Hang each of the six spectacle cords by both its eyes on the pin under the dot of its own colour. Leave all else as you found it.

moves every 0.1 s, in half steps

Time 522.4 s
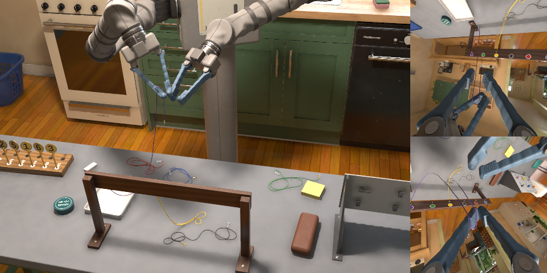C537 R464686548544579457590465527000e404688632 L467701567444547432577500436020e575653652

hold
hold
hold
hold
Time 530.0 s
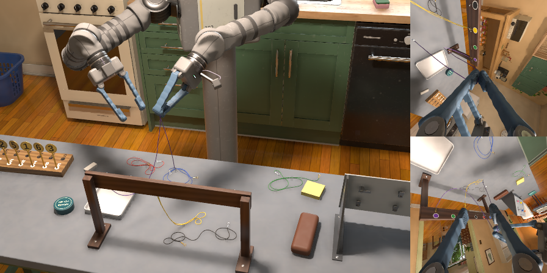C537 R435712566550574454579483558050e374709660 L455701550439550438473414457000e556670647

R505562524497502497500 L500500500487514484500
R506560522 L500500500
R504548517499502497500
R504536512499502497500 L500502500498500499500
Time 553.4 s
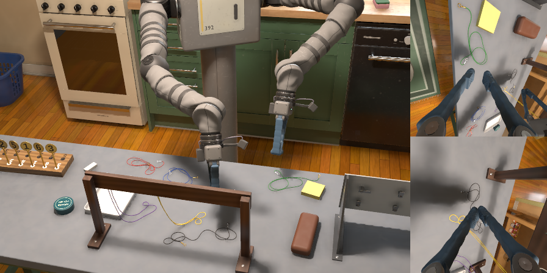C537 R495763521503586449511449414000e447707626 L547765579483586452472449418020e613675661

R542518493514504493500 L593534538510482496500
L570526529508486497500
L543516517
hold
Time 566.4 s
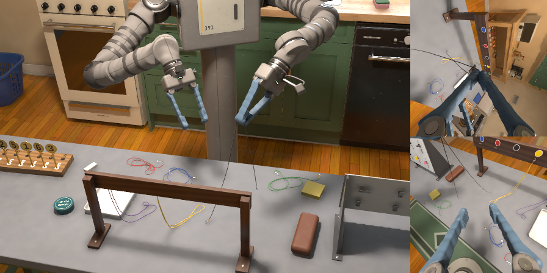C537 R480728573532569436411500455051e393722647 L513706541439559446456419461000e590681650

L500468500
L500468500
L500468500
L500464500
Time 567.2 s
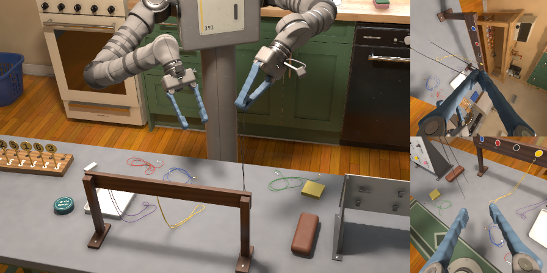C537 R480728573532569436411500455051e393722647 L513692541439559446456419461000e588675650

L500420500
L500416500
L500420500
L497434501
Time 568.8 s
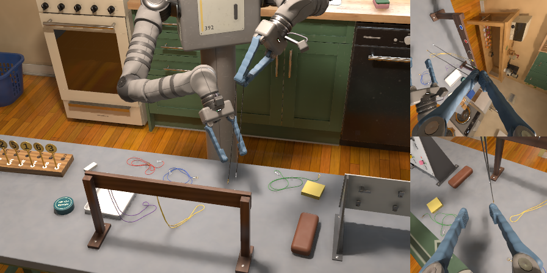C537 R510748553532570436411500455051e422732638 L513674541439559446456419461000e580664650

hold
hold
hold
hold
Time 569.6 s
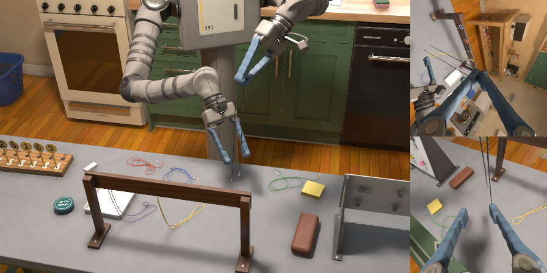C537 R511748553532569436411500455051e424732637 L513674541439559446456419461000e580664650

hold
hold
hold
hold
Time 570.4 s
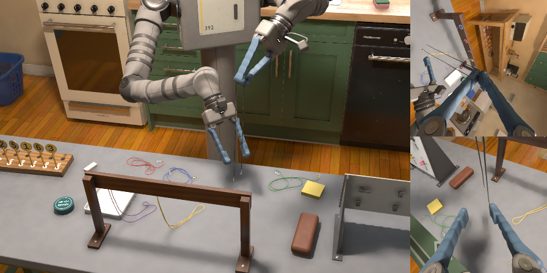C537 R511748553532569436411500455051e424732637 L513674541439559446456419461000e580664650

hold
hold
hold
hold
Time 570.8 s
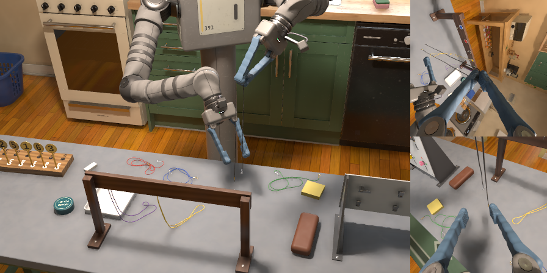C537 R511748553532569436411500455051e424732637 L513674541439559446456419461000e580664650

hold
hold
hold
hold
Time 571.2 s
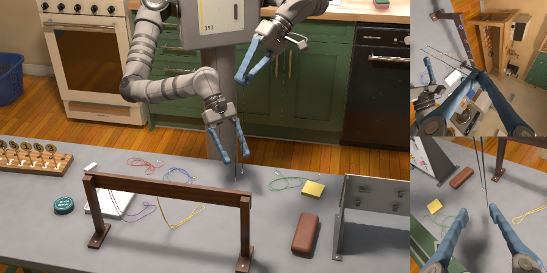C537 R511748553532569436411500455051e424732637 L513674541439559446456419461000e580664650

hold
hold
hold
hold
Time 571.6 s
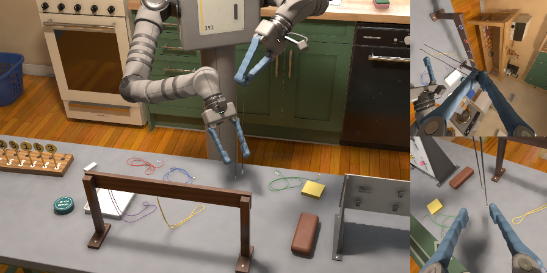C537 R511748553532569436411500455051e424732637 L513674541439559446456419461000e580664650

hold
hold
hold
hold
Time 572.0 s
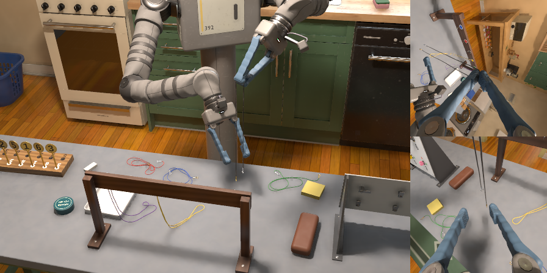C537 R511748553532569436411500455051e424732637 L513674541439559446456419461000e580664650

hold
hold
hold
hold
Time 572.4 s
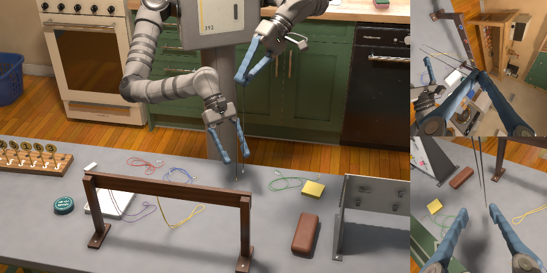C537 R511748553532569436411500455051e424732637 L513674541439559446456419461000e580664650

hold
hold
hold
hold
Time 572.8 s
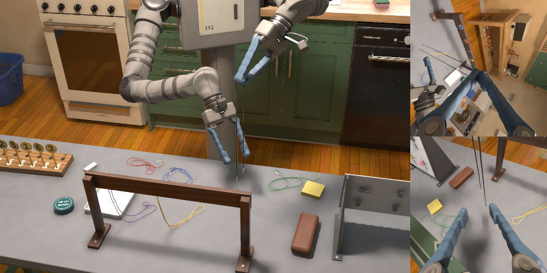C537 R511748553532569436411500455051e424732637 L513674541439559446456419461000e580664650

hold
hold
hold
hold
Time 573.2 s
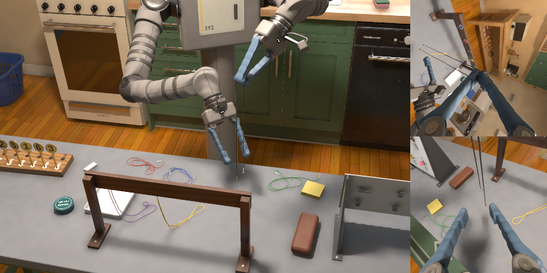C537 R511748553532569436411500455051e424732637 L513674541439559446456419461000e580664650

hold
hold
hold
hold
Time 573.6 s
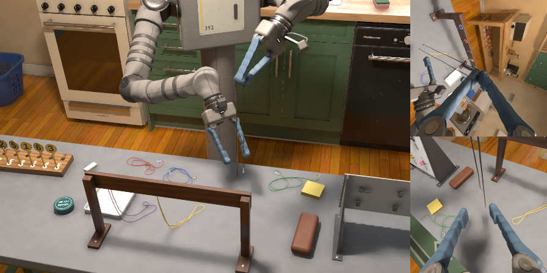C537 R511748553532569436411500455051e424732637 L513674541439559446456419461000e580664650

hold
hold
hold
hold
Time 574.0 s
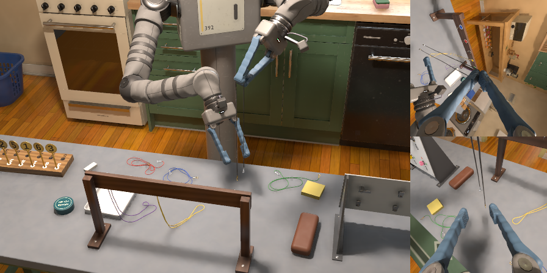C537 R511748553532569436411500455051e424732637 L513674541439559446456419461000e580664650

hold
hold
hold
hold
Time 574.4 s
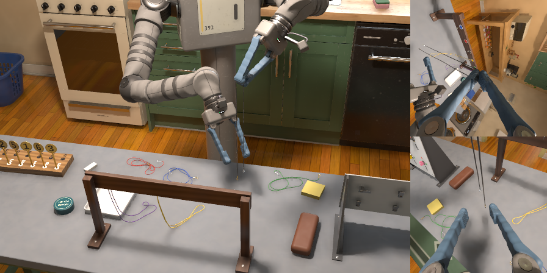C537 R511748553532569436411500455051e424732637 L513674541439559446456419461000e580664650

hold
hold
hold
hold
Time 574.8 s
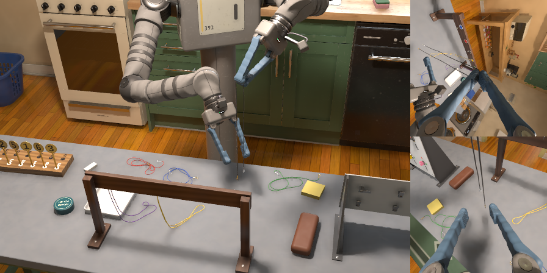C537 R511748553532569436411500455051e424732637 L513674541439559446456419461000e580664650

hold
hold
hold
hold
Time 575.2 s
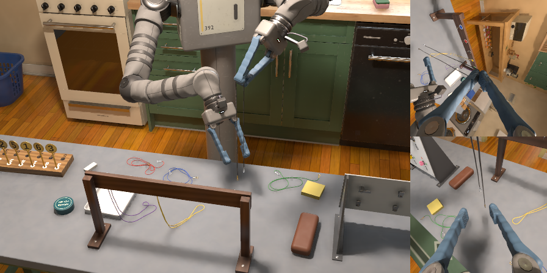C537 R511748553532569436411500455051e424732637 L513674541439559446456419461000e580664650

hold
hold
hold
hold
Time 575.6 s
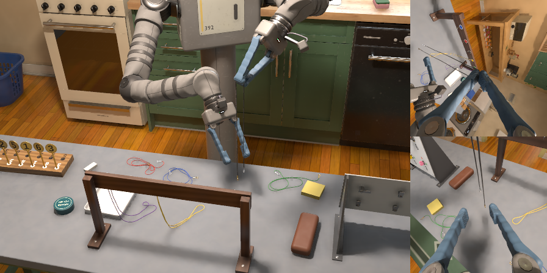C537 R511748553532569436411500455051e424732637 L513674541439559446456419461000e580664650

hold
hold
hold
hold
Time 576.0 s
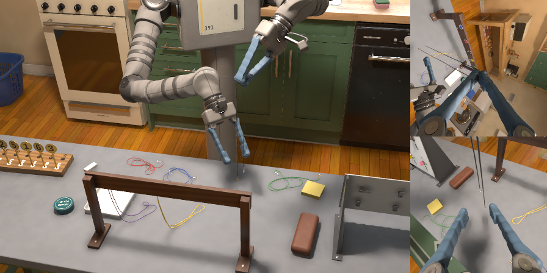C537 R511748553532569436411500455051e424732637 L513674541439559446456419461000e580664650

hold
R502504494500510500480
R504506491500522500500
R509512482500542500500
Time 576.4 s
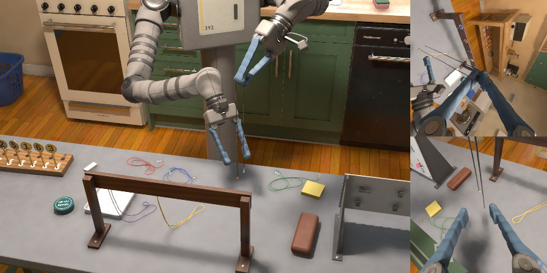C537 R511749552528569434408500461049e426732637 L513674541439559446456419461000e580664650

R510516476500558500500
R508520471500572500500
R504522469500582500500
R498524469499586502500
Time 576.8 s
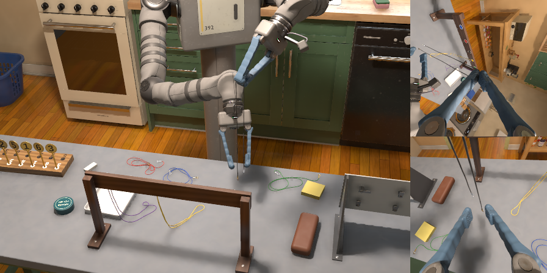C537 R513752547501570429400501499031e442734636 L513674541439559446456419461000e580664650

R492524471499588502500
R486524475499586502500
R484520481497580501500
R485518489498564504500
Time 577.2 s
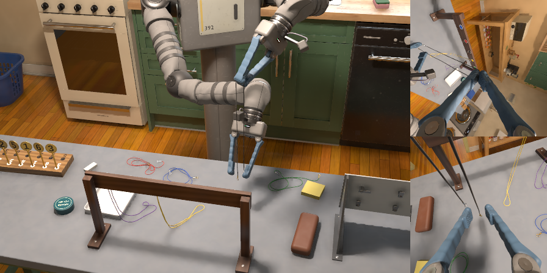C537 R511756542469570436410500544031e466729637 L513674541439559446456419461000e580664650

R487512495498548504500
R492508499499528502500
hold
hold
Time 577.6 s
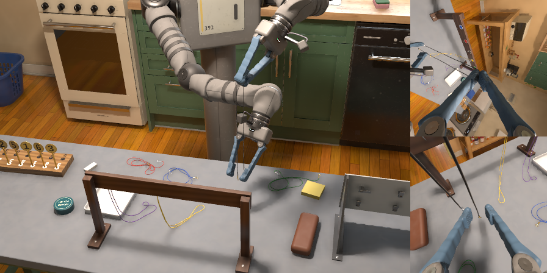C537 R509758542458570442419500558031e477723637 L513674541439559446456419461000e580664650

hold
hold
hold
hold
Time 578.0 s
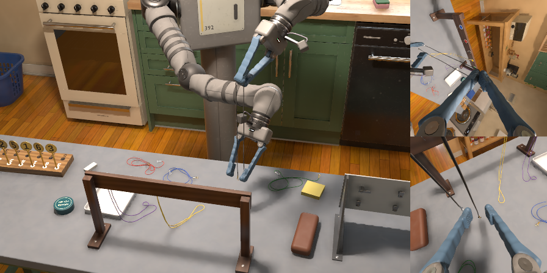C537 R509758542458570442419500558031e477723637 L513674541439559446456419461000e580664650

hold
R500500500500500500486
hold
hold
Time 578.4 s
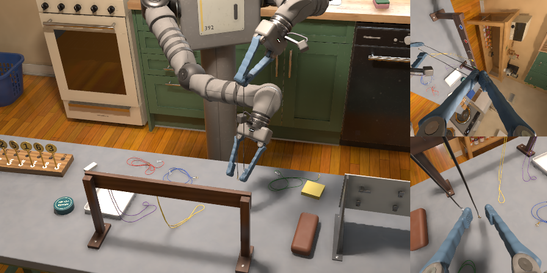C537 R509758542458570442419500558031e477723637 L513674541439559446456419461000e580664650

hold
hold
hold
hold
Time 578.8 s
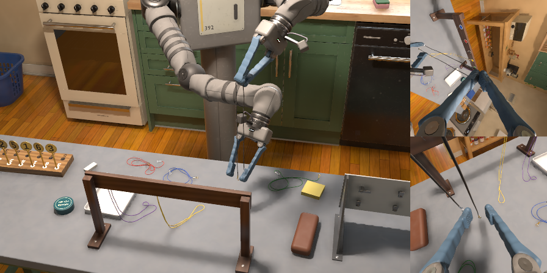C537 R509758542458570442419500558027e477723637 L513674541439559446456419461000e580664650

hold
hold
hold
hold
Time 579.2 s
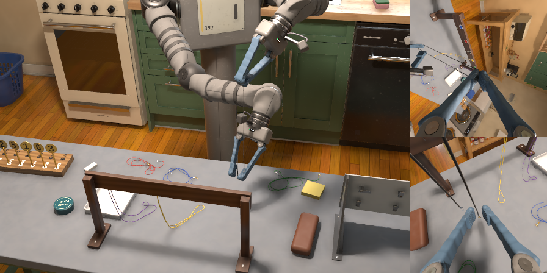C537 R509758542458570442419500558017e477723637 L513674541439559446456419461000e580664650

hold
R502502501500500500484
hold
hold
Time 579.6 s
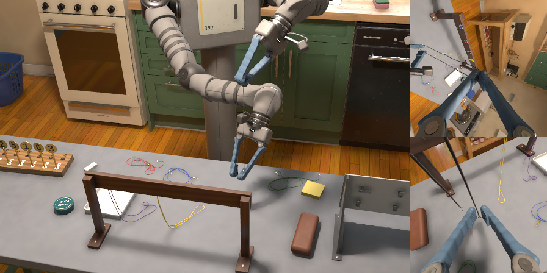C537 R509758542458570442419500558011e477723637 L513674541439559446456419461000e580664650

hold
hold
hold
hold
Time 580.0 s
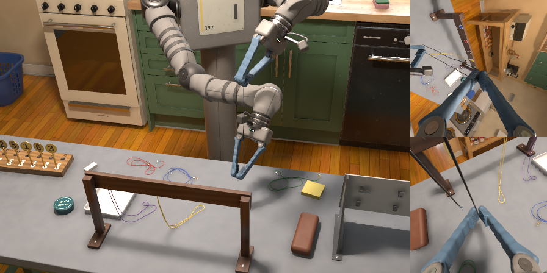C537 R510758542458570442419500558001e477723637 L513674541439559446456419461000e580664650

hold
hold
hold
R491496501503490510500e485502494 L499500497507494505500
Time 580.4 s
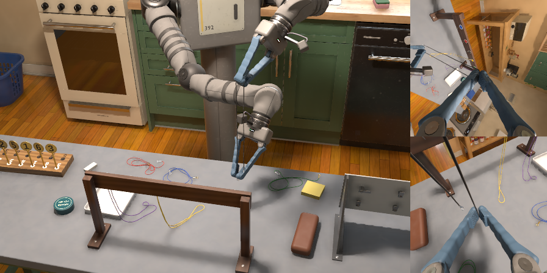C537 R510758542458570442419500558001e477723638 L513674541439559446456419461000e580664650

R480492501506478522500 L499504493514486512500
R462484502513458542500 L497508486526472526500
R448480505521442560500 L496514479537458537500
R437474506526432578500 L493518475546448545500
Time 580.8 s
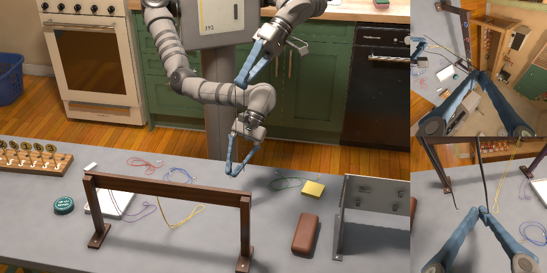C537 R504755543457564436410475536001e470726636 L513675539440558445476421443000e579664650

R430472506528426589500e398516484 L492518473550444551500
R429470505530426595500e394502480 L492518473552442554500
R429468503531428599500e392488479 L494520474553442554500
R432468498532432602500e401472479 L494520478553442556500
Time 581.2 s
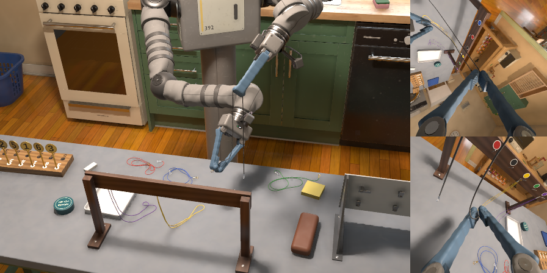C537 R494751543455552428425433498001e452728633 L511678535440557443514437423000e575665649

R437466491533436604500e410460478 L498518480553442556500
R441466485534440607500e418448477 L498518484553442556500
R443464481533444609500e427440479 L496518488554442559500
R444464479532450612500e432434481 L497520490554444559500e507496503
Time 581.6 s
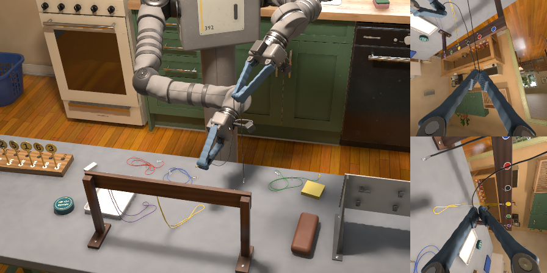C537 R484745542455539420482408466001e438721630 L511681532442555440555473421000e574665648

R444464477531452614500 L499520491554444559500
R448466474531458614500 L499520491552444558500
R448468468530462616500 L499518493551444560500
R459474453530466616500e479428487 L499520493551444560500
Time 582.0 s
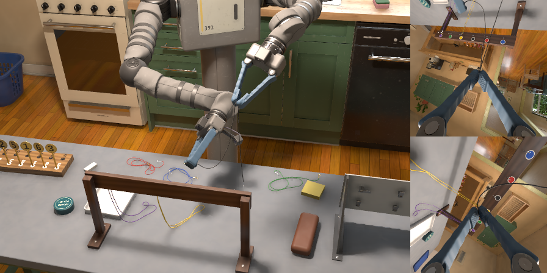C537 R475739537456523413548425455001e429710627 L510684531443554438579516441000e575665649

R466480434529470618500e502428484 L499520491550444562500
R475486418525476612500e528436484 L497520490552446562500
R481492410524482600500 L497520490552446562500
R486494414516488576500 L499518491550446564500
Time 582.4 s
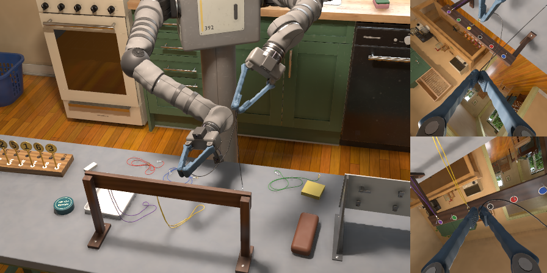C537 R470737524458507409589483458001e432700625 L510688529444552435577561483000e576665649

R487496426511492552500 L499518493550446564500
R492496445 L499518493548448563500
R495498464504496512500 L499518493545452559500e503506499
L498514495537462547500e503512497
